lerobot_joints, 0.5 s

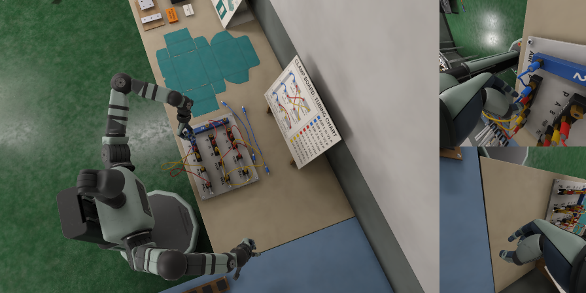R joints 156 16 -19 115 -13 -19 -141, 495 -344 941, 64 -38 -67, -18 78 -60, 13, tips 13 22 105, 13 58 106, 5 36 62, -8 34 56. L joints 140 59 35 112 56 -49 125, 395 248 905, 38 -60 -70, 89 3 46, 6, tips 11 -26 104, 13 -52 106, 6 -38 53, -8 -36 47. Torso joints 658. Base. Camera 385 -374 2408, 8 33 -94, 94 -33 -4
{"right_j1.pos": 156.2, "right_j2.pos": 16.1, "right_j3.pos": -18.5, "right_j4.pos": 114.9, "right_j5.pos": -12.9, "right_j6.pos": -18.9, "right_j7.pos": -141.2, "right_grip.pos": 16, "right_thumb_x.pos": 12.7, "right_thumb_y.pos": 21.7, "right_thumb_z.pos": 104.7, "right_index_x.pos": 13.0, "right_index_y.pos": 57.6, "right_index_z.pos": 105.6, "right_middle_x.pos": 5.4, "right_middle_y.pos": 36.3, "right_middle_z.pos": 62.3, "right_ring_x.pos": -8.1, "right_ring_y.pos": 33.6, "right_ring_z.pos": 55.7, "left_j1.pos": 140.3, "left_j2.pos": 59.0, "left_j3.pos": 34.6, "left_j4.pos": 112.3, "left_j5.pos": 56.0, "left_j6.pos": -48.5, "left_j7.pos": 124.6, "left_grip.pos": 8, "left_thumb_x.pos": 11.2, "left_thumb_y.pos": -25.9, "left_thumb_z.pos": 103.6, "left_index_x.pos": 13.0, "left_index_y.pos": -51.9, "left_index_z.pos": 105.5, "left_middle_x.pos": 5.6, "left_middle_y.pos": -37.9, "left_middle_z.pos": 53.4, "left_ring_x.pos": -8.2, "left_ring_y.pos": -35.8, "left_ring_z.pos": 47.0, "t1.pos": 657.7, "forward.pos": 0.0, "left.pos": 0.0, "turn_left.pos": 0.0}

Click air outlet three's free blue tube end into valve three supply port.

{"right_j1.pos": 156.0, "right_j2.pos": 16.1, "right_j3.pos": -18.4, "right_j4.pos": 114.7, "right_j5.pos": -12.9, "right_j6.pos": -18.9, "right_j7.pos": -141.1, "right_grip.pos": 16, "right_thumb_x.pos": 12.7, "right_thumb_y.pos": 21.9, "right_thumb_z.pos": 104.4, "right_index_x.pos": 12.2, "right_index_y.pos": 57.6, "right_index_z.pos": 106.0, "right_middle_x.pos": 5.4, "right_middle_y.pos": 36.2, "right_middle_z.pos": 61.5, "right_ring_x.pos": -8.1, "right_ring_y.pos": 34.3, "right_ring_z.pos": 56.0, "left_j1.pos": 146.0, "left_j2.pos": 63.4, "left_j3.pos": 34.8, "left_j4.pos": 120.5, "left_j5.pos": 56.6, "left_j6.pos": -36.9, "left_j7.pos": 126.0, "left_grip.pos": 17, "left_thumb_x.pos": 12.5, "left_thumb_y.pos": -21.5, "left_thumb_z.pos": 104.7, "left_index_x.pos": 12.0, "left_index_y.pos": -58.4, "left_index_z.pos": 105.4, "left_middle_x.pos": 5.7, "left_middle_y.pos": -36.8, "left_middle_z.pos": 60.3, "left_ring_x.pos": -8.2, "left_ring_y.pos": -33.9, "left_ring_z.pos": 54.0, "t1.pos": 657.7, "forward.pos": -0.1, "left.pos": 0.0, "turn_left.pos": 0.0}
